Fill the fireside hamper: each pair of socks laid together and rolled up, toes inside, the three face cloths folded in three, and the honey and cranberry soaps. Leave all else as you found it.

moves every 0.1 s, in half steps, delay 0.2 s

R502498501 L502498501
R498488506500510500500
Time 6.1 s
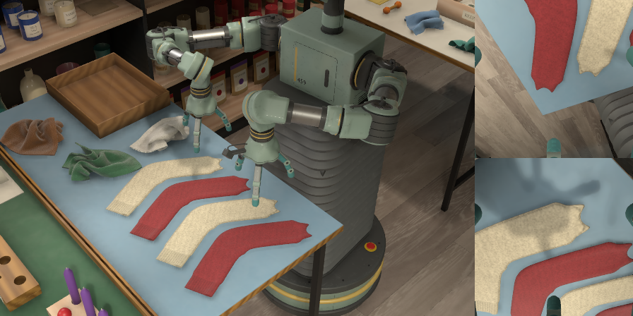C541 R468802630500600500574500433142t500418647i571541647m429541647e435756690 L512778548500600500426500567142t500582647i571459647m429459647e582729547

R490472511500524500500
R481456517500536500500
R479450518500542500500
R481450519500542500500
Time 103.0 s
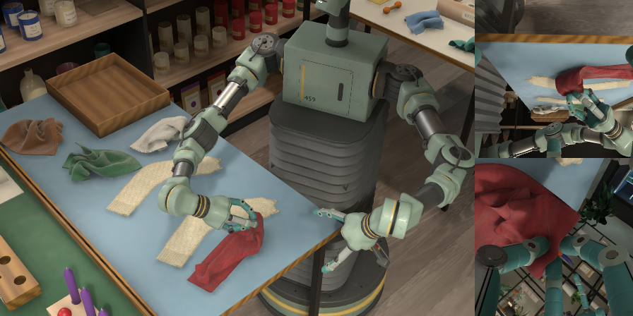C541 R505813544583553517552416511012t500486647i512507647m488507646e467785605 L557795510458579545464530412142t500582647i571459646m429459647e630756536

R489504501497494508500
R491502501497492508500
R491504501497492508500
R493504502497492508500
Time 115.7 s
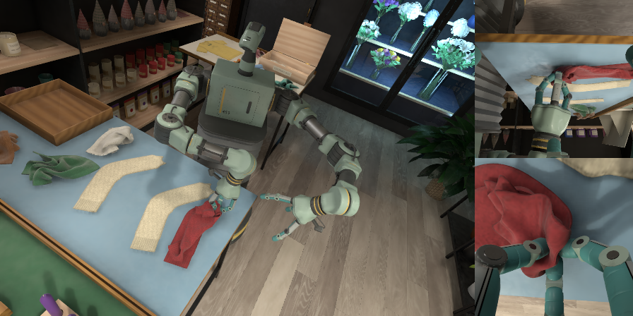C541 R527705401483598492589519542007t500488645i510506644m491506644e471641429 L574677380445579527497530405142t500582647i571459646m429459647e632639430

R519482524514498477500
R519484524514498477500
R519484524512498476500
R519484524512496476500
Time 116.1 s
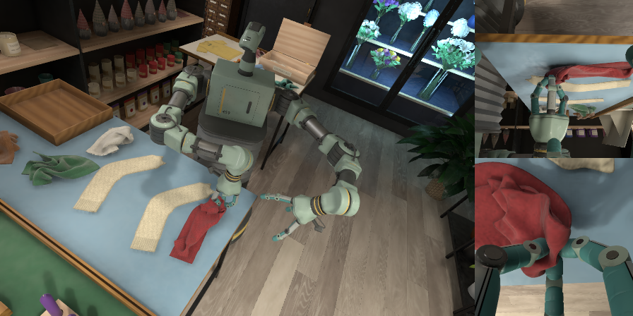C541 R531702405497600499589503545007t500488645i510506644m491506644e467643430 L574678380445579527497530405142t500582647i571459646m429459647e632639430

R521484525511496478500
R522484523511496478500
R522484523511498478500
R521484522512498476500
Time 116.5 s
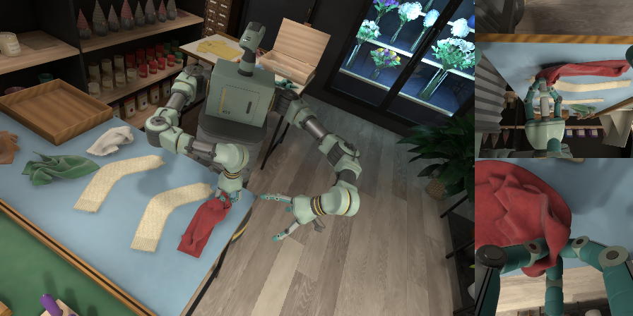C541 R535699409511599507588487546007t500488645i510506644m491506644e464647431 L574678380445579527497530405142t500582647i571459646m429459647e632639430

R512486517515498473500
R505490509516496472500
R497492503517496470500
R497492503517496470500
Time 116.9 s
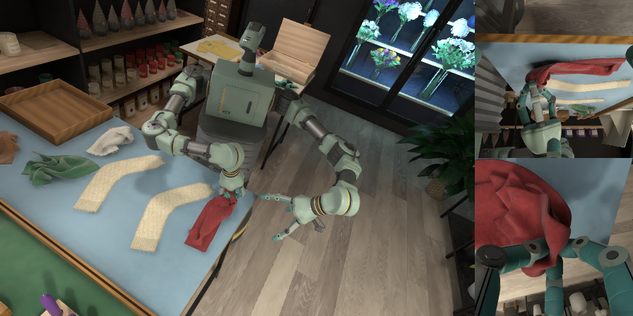C541 R539697412526595515584470546006t500488645i510506644m491506644e461652432 L574678380445579527497530405142t500582647i571459646m429459647e632639430

R497492503517498470500
R499494504517498470500
R500492503517498470500
R497494503517498470500
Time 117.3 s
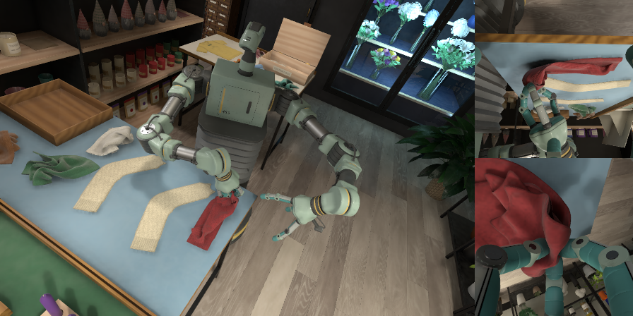C541 R540695413543587525575450543006t500488645i509506644m491506644e457659434 L574678380445579527497530405142t500582647i571459646m429459647e632639430

R490496497517496470500
R484500492517494470500
R479502488519494471500
R477502486519494471500
